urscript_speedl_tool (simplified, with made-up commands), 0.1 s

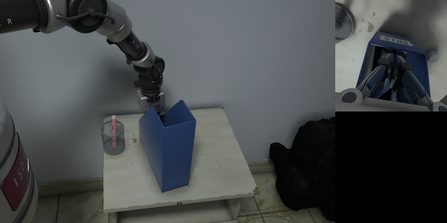R -30 783 828, 4 100 1, 94 -5 35, 2. Camera 872, 2 65 76, 100 -3 0

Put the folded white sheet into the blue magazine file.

speedl(in_tool([-0.003, -0.008, 0.001, 0.00, 0.00, 0.00]), a=5)
rq_move(224)
